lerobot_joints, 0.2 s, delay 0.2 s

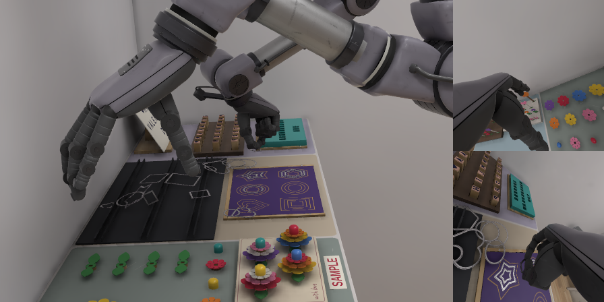R joints -35 21 101 7 -98 144, 70 -444 56, -7 16 -98, -78 -62 -5, 0, tips 15 39 109, 21 51 110, 5 44 64, -12 42 58, -28 39 52. L joints -10 4 132 3 -85 3, 394 281 283, 0 0 -100, -100 0 0, 96, tips 15 12 123, 26 -105 124, 5 -106 125, -16 -106 122, -40 -102 103. Torso joints 742. Base. Camera 429 930 500, -19 -94 -30, -97 22 -7
{"right_j1.pos": -35.4, "right_j2.pos": 21.4, "right_j3.pos": 100.8, "right_j4.pos": 7.4, "right_j5.pos": -98.2, "right_j6.pos": 144.1, "right_grip.pos": 0, "right_thumb_x.pos": 15.4, "right_thumb_y.pos": 39.4, "right_thumb_z.pos": 108.7, "right_index_x.pos": 21.2, "right_index_y.pos": 51.4, "right_index_z.pos": 110.3, "right_middle_x.pos": 5.0, "right_middle_y.pos": 44.4, "right_middle_z.pos": 64.2, "right_ring_x.pos": -11.7, "right_ring_y.pos": 42.1, "right_ring_z.pos": 57.5, "right_little_x.pos": -27.5, "right_little_y.pos": 39.3, "right_little_z.pos": 51.9, "left_j1.pos": -10.1, "left_j2.pos": 4.0, "left_j3.pos": 132.3, "left_j4.pos": 2.8, "left_j5.pos": -85.2, "left_j6.pos": 2.8, "left_grip.pos": 100, "left_thumb_x.pos": 15.0, "left_thumb_y.pos": 12.0, "left_thumb_z.pos": 123.1, "left_index_x.pos": 25.9, "left_index_y.pos": -105.4, "left_index_z.pos": 124.4, "left_middle_x.pos": 5.0, "left_middle_y.pos": -106.2, "left_middle_z.pos": 125.3, "left_ring_x.pos": -16.1, "left_ring_y.pos": -106.4, "left_ring_z.pos": 121.7, "left_little_x.pos": -39.7, "left_little_y.pos": -102.0, "left_little_z.pos": 103.2, "t1.pos": 742.4, "forward.pos": 0.0, "left.pos": 0.0, "turn_left.pos": 0.0}

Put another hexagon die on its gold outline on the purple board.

{"right_j1.pos": -41.8, "right_j2.pos": 19.1, "right_j3.pos": 98.4, "right_j4.pos": 10.5, "right_j5.pos": -90.7, "right_j6.pos": 143.1, "right_grip.pos": 0, "right_thumb_x.pos": 16.4, "right_thumb_y.pos": 44.1, "right_thumb_z.pos": 106.6, "right_index_x.pos": 21.3, "right_index_y.pos": 47.4, "right_index_z.pos": 107.6, "right_middle_x.pos": 5.0, "right_middle_y.pos": 44.6, "right_middle_z.pos": 64.2, "right_ring_x.pos": -11.5, "right_ring_y.pos": 41.7, "right_ring_z.pos": 57.8, "right_little_x.pos": -27.2, "right_little_y.pos": 39.0, "right_little_z.pos": 52.1, "left_j1.pos": -10.1, "left_j2.pos": 3.9, "left_j3.pos": 132.3, "left_j4.pos": 2.7, "left_j5.pos": -85.2, "left_j6.pos": 2.7, "left_grip.pos": 100, "left_thumb_x.pos": 15.0, "left_thumb_y.pos": 12.0, "left_thumb_z.pos": 123.1, "left_index_x.pos": 25.9, "left_index_y.pos": -105.4, "left_index_z.pos": 124.4, "left_middle_x.pos": 5.0, "left_middle_y.pos": -106.2, "left_middle_z.pos": 125.3, "left_ring_x.pos": -16.1, "left_ring_y.pos": -106.4, "left_ring_z.pos": 121.7, "left_little_x.pos": -39.7, "left_little_y.pos": -102.0, "left_little_z.pos": 103.2, "t1.pos": 742.4, "forward.pos": 0.1, "left.pos": 0.0, "turn_left.pos": 0.0}
